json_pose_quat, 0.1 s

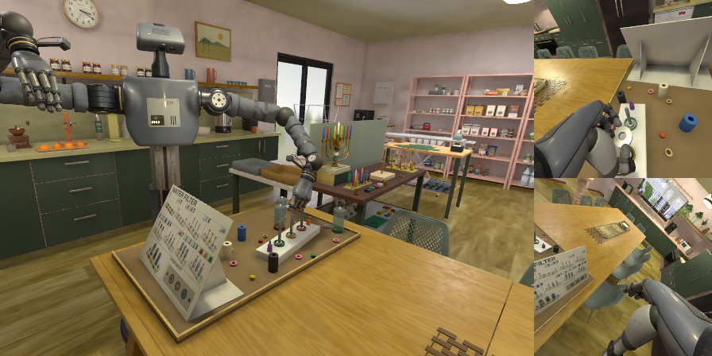R 446 -297 1325, 0 0 -100, 87 50 0, 96, tips 15 -12 123, 21 106 124, 4 106 125, -13 107 122, -28 104 102. L 391 449 932, -26 -30 -92, -86 50 8, 19, tips 16 -23 106, 17 -70 107, 6 -44 68, -10 -42 60, -21 -40 54. Base. Camera 1365 -48 1361, -89 36 -27, 37 93 3
{"right": {"position": [0.446, -0.297, 1.325], "rotation": [0.001, 0.500, 0.866, -0.002], "gripper": 0.096, "thumb": [0.015, -0.012, 0.123], "index": [0.021, 0.106, 0.124], "middle": [0.004, 0.106, 0.125], "ring": [-0.013, 0.107, 0.122], "little": [-0.028, 0.104, 0.102]}, "left": {"position": [0.391, 0.449, 0.932], "rotation": [0.193, 0.495, -0.845, 0.067], "gripper": 0.019, "thumb": [0.016, -0.023, 0.106], "index": [0.017, -0.070, 0.107], "middle": [0.006, -0.044, 0.068], "ring": [-0.010, -0.042, 0.060], "little": [-0.021, -0.040, 0.054]}, "base": [0.000, 0.000, 0.000]}

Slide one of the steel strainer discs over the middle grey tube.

{"left": {"position": [0.393, 0.461, 0.923], "rotation": [0.193, 0.490, -0.847, 0.066], "gripper": 0.016, "thumb": [0.016, -0.024, 0.106], "index": [0.017, -0.067, 0.106]}}
